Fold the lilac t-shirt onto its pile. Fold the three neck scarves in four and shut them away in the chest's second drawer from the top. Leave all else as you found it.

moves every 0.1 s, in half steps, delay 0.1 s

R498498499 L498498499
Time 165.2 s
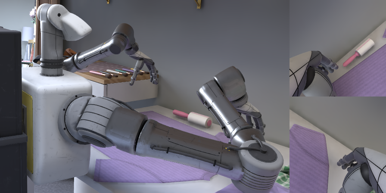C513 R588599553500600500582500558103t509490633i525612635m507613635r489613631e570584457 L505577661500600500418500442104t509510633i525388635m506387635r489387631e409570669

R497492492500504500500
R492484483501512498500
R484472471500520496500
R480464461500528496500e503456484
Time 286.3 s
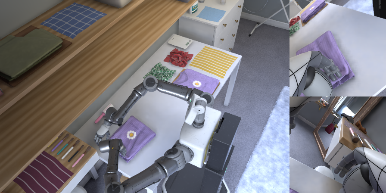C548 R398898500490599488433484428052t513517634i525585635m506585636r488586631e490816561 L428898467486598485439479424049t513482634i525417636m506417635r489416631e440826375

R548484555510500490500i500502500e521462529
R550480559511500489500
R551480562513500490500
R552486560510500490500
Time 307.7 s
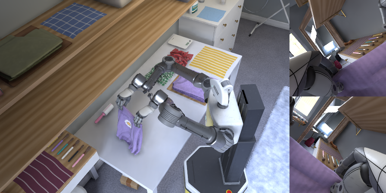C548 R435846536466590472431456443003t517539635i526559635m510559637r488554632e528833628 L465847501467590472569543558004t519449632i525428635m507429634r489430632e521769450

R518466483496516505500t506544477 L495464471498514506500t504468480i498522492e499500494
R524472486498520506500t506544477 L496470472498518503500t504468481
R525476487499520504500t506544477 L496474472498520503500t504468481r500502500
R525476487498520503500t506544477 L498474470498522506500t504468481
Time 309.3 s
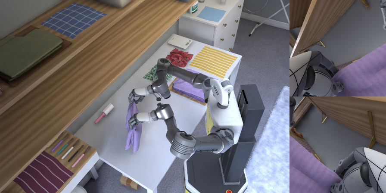C548 R458830532449586497414449496003t517539635i526559635m510559637r488554631e517827615 L461830486450587497586550505004t519448632i524428635m507429634r489431632e535769402

R526498492501514498500t506544477 L503498492502514501500t504468480
R516500495501508498500t506544477 L504500495503508500500t504468480
Rt506544477 L502500497t504468480
Rt506544477 L501500498500502500500t504468480
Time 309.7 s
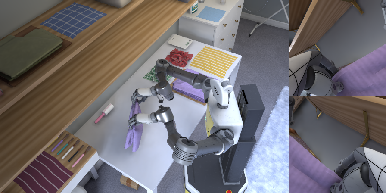C548 R461830531449586500414449501003t517539635i526559635m510559637r488554631e515826612 L461830485450587501587550499004t519448632i524428635m507429634r489431632e536771398

Rt506544477 Lt504468480
Rt506544477 L504500495t504468480
Rt506544476m495483491 Lt504468480
R503500492t506544476 Lt504468480
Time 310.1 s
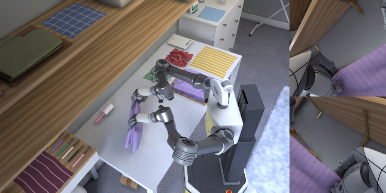C548 R461830532449586501414449501003t517539635i526559635m510559637r488554631e515825612 L461830485450587501587550499004t519448632i524428635m507429634r489431632e536771398

R504502488t506544477 L502502494t504468480
R505502486t506544477 L503502492t504468480e474502533
R504502488t506544477 L503502492t504468480
Rt506544477 Lt504468480
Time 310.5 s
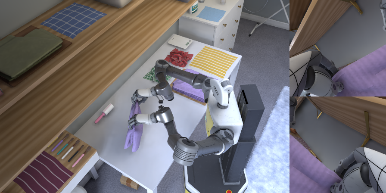C548 R461830530449586501414449501003t517539635i526559635m510559637r488554631e515825611 L461830485450587501587550499004t519448632i524428635m507429634r489431632e536771398

R504500495500502500500t506544476 Lt504468480
Rt506544476 Lt504468480
Rt506544477 Lt504468480
Rt506544477 Lt504468480 B499499499
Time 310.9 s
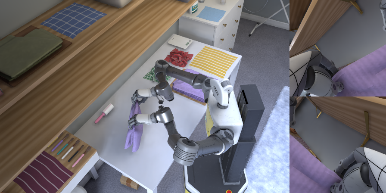C548 R461830530449586501414449502003t517539635i526559635m510559637r488554631e514826610 L461830485450587501587550499004t519448632i524428635m507429634r489431632e536771398

Rt506544477 Lt504468480 B496496496
Rt506544477 Lt504468480 B491491491
R509498502500500500500t506544476 L509498502t504468480 B484486484
R512496504t506544476 Lt504468480 B476480478
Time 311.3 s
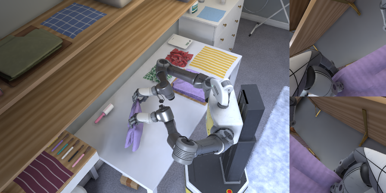C548 R464831535450586502414450503003t517539635i526559635m510559637r488554631e518826614 L462831489450587502587550497004t519448632i524428635m507429634r489431632e537770401

Rt506544477 Lt504468480 B470475472
Rt506544477 Lt504468480 B465470467
Rt506544477 Lt504468480 B460466462
Rt506544477 Lt504468480 B456462459
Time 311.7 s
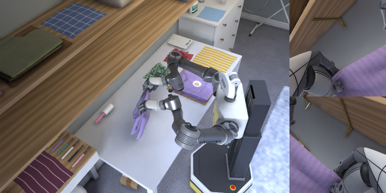C548 R483830562450586507415449511003t517539635i526559635m510559637r488554631e541825633 L478830516450586506586550489004t519448632i524428635m507429634r489431632e542770419

Rt506544477 Lt504468480 B453460456
Rt506544476 Lt504468480 B450458454
Rt506544476 Lt504468480 B448457451
Rt506544477 Lt504468480 B447456450
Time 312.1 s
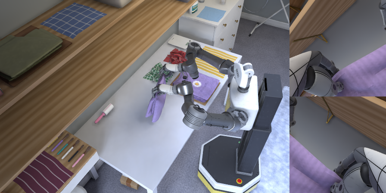C548 R514831596451586514417449523003t517539635i526559635m510559637r488553631e579825658 L502830552452587513584550478004t519448632i524428635m507429634r489431632e553770446

Rt506544477 Lt504468480 B447456450
Rt506544477 Lt504468480 B448458451
Rt506544476 Lt504468481 B451459454
Rt506544476 Lt504468481 B454460458
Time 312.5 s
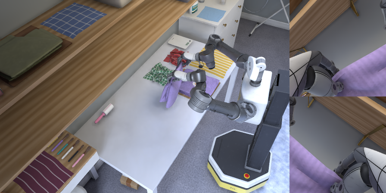C548 R551831628454586521421450535003t517539635i526559635m510559637r488553631e629825681 L532832586455587520580550465003t519448632i524428635m507429634r489431632e569769476

Rt506544477 Lt504468480 B458462461
Rt506544477 Lt504468480 B464467466
Rt506544477 Lt504468480 B469472470
Rt506544476 Lt504469480 B474477475
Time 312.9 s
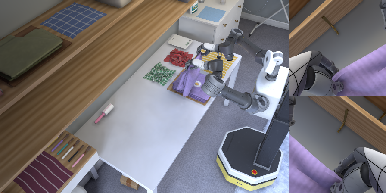C548 R587831651456586526426449544003t517539635i526558635m510559637r488553631e672825695 L564830611456586525574550456003t519448632i524427635m507429634r489431632e587769498

Rt506544476 Lt504469480 B480482481
Rt506544477 Lt504469480 B486487487
Rt506544477 Lt504469481 B492493492
Rt506544477 Lt504469481
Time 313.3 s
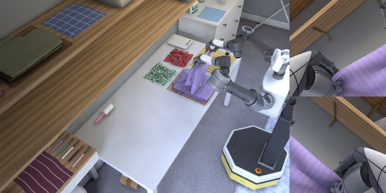C548 R604830659458586528429449548003t517539635i526558635m510559637r488553631e694825699 L579830620458586527572550452003t519447632i524427635m507429634r489431632e596768508

Rt506544476 Lt504469481
Rt506544476 Lt504469481
Rt506544476 Lt504469481
Rt506544477 Lt504469481
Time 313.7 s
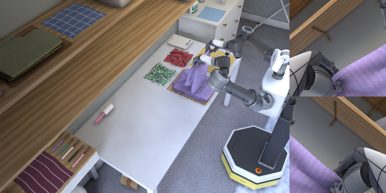C548 R603831659458586529428449548003t517539635i526558635m510559637r488553631e695825699 L578831620458587528572550452003t519447632i524427635m507429634r489431632e597769509

Rt506544477 Lt504469481
Rt506544476 Lt504469481
Rt506544476 Lt504469481
Rt506544476 Lt504469481
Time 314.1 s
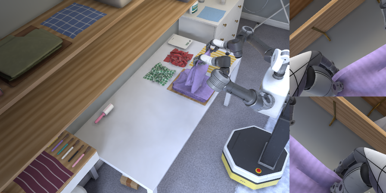C548 R604831659458586529428449548003t517539635i526559635m510559637r488553631e695825699 L578830620458586528572550452003t519447632i524427635m507429634r489431632e597768509

Rt506544476 Lt504469481
R506502499t506544476 L504502495t504469481
Rt506544476 Lt504469481
R502500497500500500500t506544476e497520500 Lt504469481e475520532
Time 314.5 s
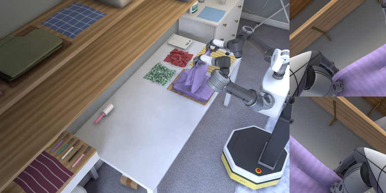C548 R604831660458586529428449548003t517539635i526559635m510559637r488553631e696826699 L578831620458586528572550452003t519447632i524427635m507429634r489431632e597769508

R502500494t506544476e496514499 Lt504469481
Rt506544476e497516500 L504502498t504469481e472514536
Rt506544476e497516500 Lt504469481e472514536
R502500494t506544476e497512500 Lt504469481e471510538
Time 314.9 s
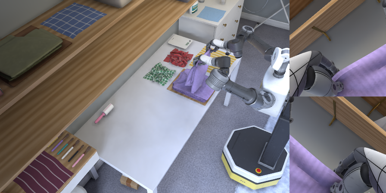C548 R604831660458586529428449548003t517539635i526559635m510559637r488553631e696825700 L578831620458586528572550452003t519447632i524427635m507429634r489431632e596767509

Rt506544476e499508502 Lt504469481e468508541
Rt506544476e500506500 Lt504469481e468508541
Rt506544476e500506500 Lt504469481e468508541
Rt506544476e500504500 Lt504469481e468506541
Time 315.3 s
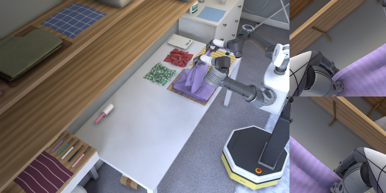C548 R604831660458586529428449548003t517539635i526559635m510559637r488553631e697823700 L578831620458586528572550452003t519447632i524427635m507429634r489431632e593764512

Rt506544476e501502498 Lt504469481e468506541
Rt506544476e501502498 L504502501500500500500t504469481e471508541
Rt506544476e501502498 Lt504469481e473508538
Rt506544476e502500497 L506502499t504469481e473510535
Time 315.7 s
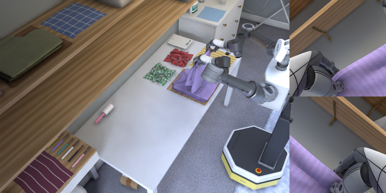C548 R604831660458586529429449548003t517539635i526559635m510559637r488553631e698820700 L578831620458586528572551452003t519447632i524427635m507429634r489431632e589759516

Rt506544476e502500497 Lt504469481e474510533
Rt506544476e502500497 Lt504469481e475510532
Rt506544476e502500497 Lt504469481e478512528
R502500494t506544476e500500497 Lt504469481e480514525
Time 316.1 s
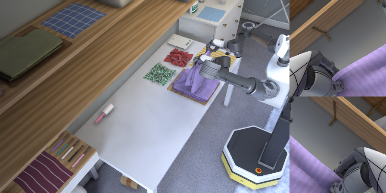C548 R604831660458586529429449548003t517539635i526559635m510559637r488553631e699817700 L578830620458586528572550452003t519447632i524427635m507429634r489431632e586756520

Rt506544476e500502497 L504502498t504469481e484516521
Rt506544476 Lt504469481e487518517
Rt506544476 L506500499t504469481
Rt506544476 Lt504469481
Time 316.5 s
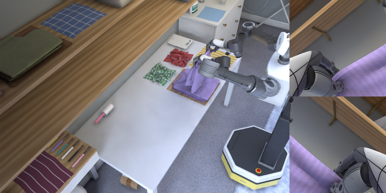C548 R604831660458586529428449548003t517539635i526559635m510559637r488553631e699816700 L578831620458586528572550452003t519447632i524427635m507429634r489431632e585755522

Rt506544476 Lt504469481
Rt506544476 Lt504469481
Rt506544476 Lt504469481
Rt506544476 Lt504469481
Rt506544476 Lt504469481
R501498493t506544476 L503502500t504469481
R494498498t506544476 L496500505t504469481
R485496503t506544476 L490498510t504469481
R476494512t506544476 L479496517t504469481
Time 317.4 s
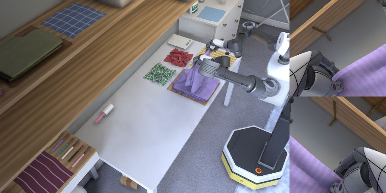C548 R603831660458586529428449548003t517539635i526559635m510559637r488553631e699816700 L577830620458586528572550452003t519447632i524427635m507429634r489431632e585755522

R468492515t506544476 L470494522t504469481e490520520
R465492519t506544476 L469494524500502500500t504469481e491520521
R465492519t506544476 L469492524t504469481e490524523
R467490517t506544476 L469492524t504469481e488528526
